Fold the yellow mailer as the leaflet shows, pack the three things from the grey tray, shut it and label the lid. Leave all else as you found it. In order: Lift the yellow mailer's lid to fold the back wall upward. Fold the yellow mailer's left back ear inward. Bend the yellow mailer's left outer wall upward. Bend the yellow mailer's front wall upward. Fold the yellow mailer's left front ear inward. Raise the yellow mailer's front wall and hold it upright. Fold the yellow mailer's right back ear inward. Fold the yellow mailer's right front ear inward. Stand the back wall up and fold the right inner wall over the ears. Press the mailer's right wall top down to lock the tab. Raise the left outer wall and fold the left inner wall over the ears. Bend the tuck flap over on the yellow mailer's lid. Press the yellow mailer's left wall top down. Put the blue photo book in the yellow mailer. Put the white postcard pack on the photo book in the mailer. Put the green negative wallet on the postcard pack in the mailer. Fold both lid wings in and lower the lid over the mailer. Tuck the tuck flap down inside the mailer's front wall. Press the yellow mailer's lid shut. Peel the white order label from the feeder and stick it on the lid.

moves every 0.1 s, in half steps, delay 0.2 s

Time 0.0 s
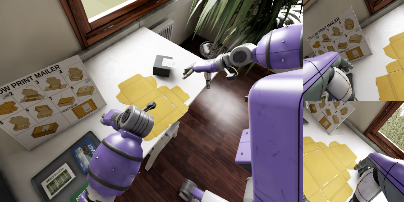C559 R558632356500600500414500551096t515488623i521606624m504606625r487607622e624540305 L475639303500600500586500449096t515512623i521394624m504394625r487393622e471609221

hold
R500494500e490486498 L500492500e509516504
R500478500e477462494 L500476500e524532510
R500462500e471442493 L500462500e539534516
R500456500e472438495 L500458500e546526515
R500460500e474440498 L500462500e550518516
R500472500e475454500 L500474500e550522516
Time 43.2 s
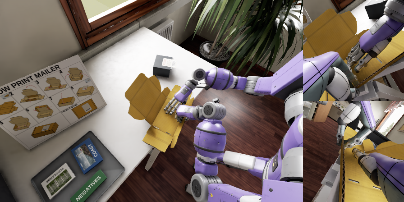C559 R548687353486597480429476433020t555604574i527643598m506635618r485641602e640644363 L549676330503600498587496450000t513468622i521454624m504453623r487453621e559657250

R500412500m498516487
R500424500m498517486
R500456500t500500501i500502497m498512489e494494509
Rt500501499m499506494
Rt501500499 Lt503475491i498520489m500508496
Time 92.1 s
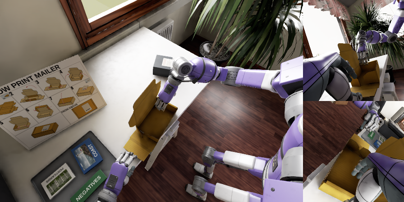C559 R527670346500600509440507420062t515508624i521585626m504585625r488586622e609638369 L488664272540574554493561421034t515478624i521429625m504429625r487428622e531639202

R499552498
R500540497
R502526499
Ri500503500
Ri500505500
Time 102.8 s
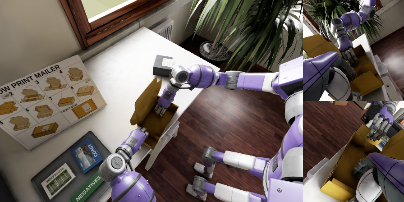C559 R526679345498600506440504420067t515506624i521589624m504586625r488582622e611641367 L496669297515595527455530416031t515476624i521431625m504430625r487431622e527639215

Lt500497500i500505500m500505500r500506500
Lt499497500i500505500m500505500r500506500
L498502501t499497500i500505500m500505500r500506500
Lt500496500i500506500m500505500r500506500
Lt500496500i500506500m500505500r500506500
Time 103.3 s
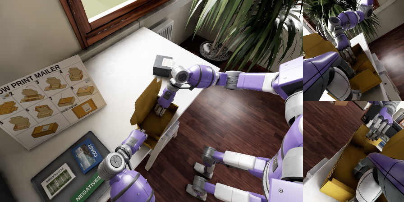C559 R526680345498600506440504420067t515506624i522589624m504586625r488582622e611641367 L496670296514596524453528416018t515471624i521439626m504438625r487440622e526638215

Lt500496500i500506500m500505500r500506500
Lt500496500i500506500m500505500r500505499
Lt500496500i500506500m500505500
Rm500501500 Lt500496500m500505500
Lt500496499i499503498m500501499
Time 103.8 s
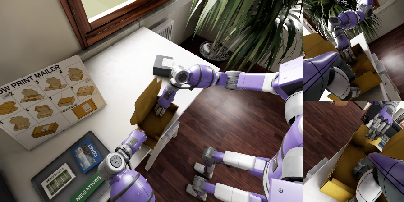C559 R526680345498600506440504420067t515506624i522589624m504586625r488582622e611641367 L496670296514596524453528416004t515466624i521447626m504446625r487448622e526639215

Lt502483494i499510496m500503498r501503499
L498492501509500496500t504471487i498516492m501506496r501504498
L500478503518500491500t504467483i498519490m501508495r501506498
L503472508522500489500r501506497
L504470512517500489500t504467483i497520490m500509496
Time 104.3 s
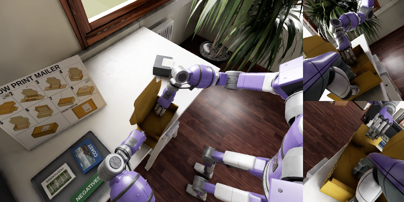C559 R526680345498600506440504420067t515506624i522588624m504587625r488582622e611641367 L496668296517594530454534418000t515462624i522451625m505449624r487448622e527639215

L509470518r501507497
L511472524502500499500
L516476531498500501500
L519478535498500501500
L519486531497498502500
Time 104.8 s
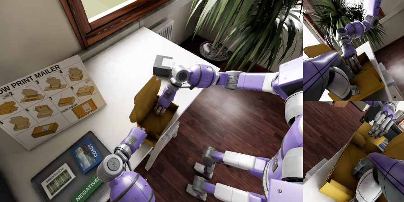C559 R526680345497600505440502420067t515505624i522588624m504587625r488582622e611641367 L499662301521591535455541421000t515463624i520451625m504450625r487449622e527640217

L517492529497498502500
L511496522497500502500
hold
hold
hold
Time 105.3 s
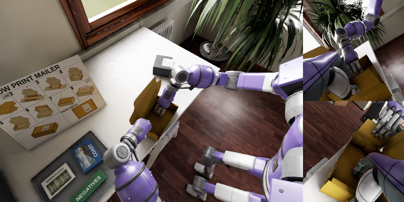C559 R526680345498600506440503420067t515505624i522588624m504587625r488582622e611641367 L503660307518593532454537419000t515463624i520451625m504450625r487448622e526640220

L492502493t503479491i499511495m500504497r501504498
L487500482t500496499i500502499m500501499r500501500
L483500478t500501500i500499500m500499500r500499500
L482496476t500501500i501499500m500499500r500498500
L477488467t500501499i500498500m500498500r500498500
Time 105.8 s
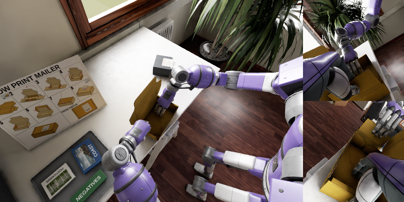C559 R526680345498600506440503420067t515505624i522588624m504587625r488582622e611641367 L501660304518593533454537419001t514465624i520450625m504449625r487448622e526639218

L473484458502500499500t500501500i500498500m500497500r500497500
L468494449508500494500t500506500i500489500m500491500r500492499
L465508444519500488500t501511500i500486500m500487500r500486500
L464518439525500483500t501512500i500484500m500486500r501490499
L466522438529502483500t500507500i501488500m500489500r500490500
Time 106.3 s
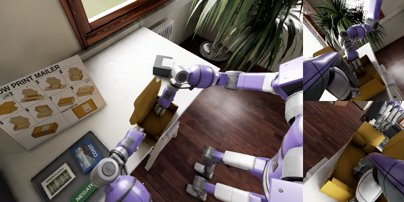C559 R526680345498600506440503420067t515505624i522588624m504587625r488582622e611641367 L494658292522589539456545422017t515472624i520440625m504440625r487438622e526638212

L466526443528500481500t500502500r500494500
L469526453524496479500
L478528471515490474500
L487530490505484471500
L492530499500482470500
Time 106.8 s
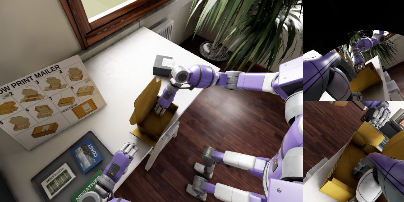C559 R526680345498600506440503420067t515505624i522588624m504587625r488582622e611641367 L487663279536572559470569434034t515478624i521428625m504429625r487428622e526638213

L494530502500480470500
L494530502500480470500
L494530502500480470500
L493530500500480470500
L494528499499482473500
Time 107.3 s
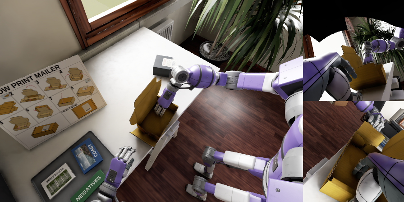C559 R526680345498600506440503420067t515505624i521588624m504587625r488582622e611641367 L486670280543560567502574433034t515478624i521428625m504429625r487428622e529642215

L497518500499488483500
L498506501500496493500
hold
hold
L512506526501502504500e507506502
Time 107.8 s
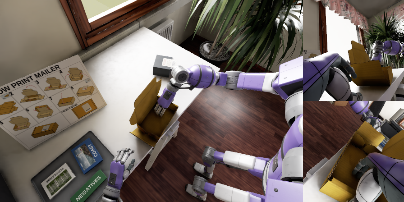C559 R526680345498600506440503420067t515505624i522588624m504587625r488582622e611641367 L485674280545554571518572433034t515478624i521428625m504429625r487428622e531643216

L527508549503504508500e514514509
L536508561504506509500
L534502557504508512500
L527490549505514519500
L523478540503518528500
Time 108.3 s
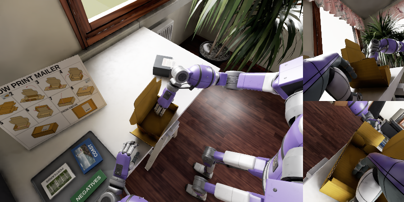C559 R526680345498600506440503420067t515505624i521588624m504587625r488582622e611641367 L492675291545556570510575435034t515478624i521428625m504429625r487428622e534646219

L519476531507520530500m500500501
L515480526512520529500
L513484523515520529500i500500501
L511484522513520528500
L506492515509512516500
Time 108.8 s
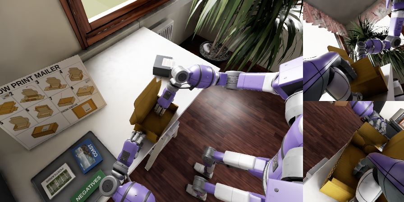C559 R526680345498600506440503420067t515505624i522588624m504587625r488582622e611641367 L497669299541561568478579442034t515478624i521429625m504429626r487428622e532646223

L500498507504504505500i500499500
L498502501
L497500500500500500500
L501500504i499498500
L513494520
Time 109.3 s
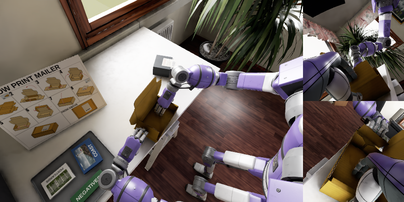C559 R526680345498600506440503420067t515505624i521588624m504587625r488582622e611641367 L498668301540561568469579447034t515478624i521429625m504429626r487428622e531645225

L526490538498500501500
L527494545491500504500i500499500
L519504541483500511500i501500500
L511510527475500514500i501501500e494494489
L506508518472498516500
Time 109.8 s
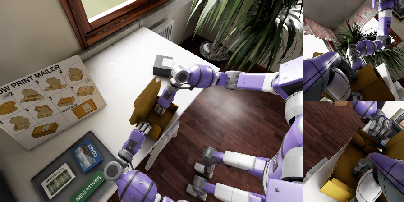C559 R526680345498600506440503420067t515505624i521588624m504587625r488582622e611641367 L503667309538567564466574442035t515478624i521428625m504429626r487428622e533647226

L504508512471498517500t500499501
L503506510472500516500
L500504507483500511500
L500504503
hold
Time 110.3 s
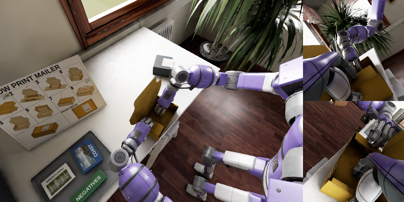C559 R526680345498600506440503420067t515505624i521588624m504587625r488582622e611641367 L504669311527585546458553427035t515478625i521428625m504428626r487428622e531644224

hold
L501504504486500505500m500500499
L502506506475500514500t500500499
L503506508471502517500
L505508506471506517500
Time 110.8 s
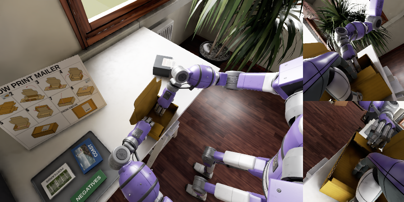C559 R526680345498600506440503420067t515505624i521588624m504587625r488582622e611641367 L504670311522590538455544422034t515478625i521428625m504428625r487428622e529643223

L505508506471506517500
L503510508469506519500
L502514506469508519500m500500501
L502520503469508519500
L502522503472506519500t500497500i500502500m500499501r500504500
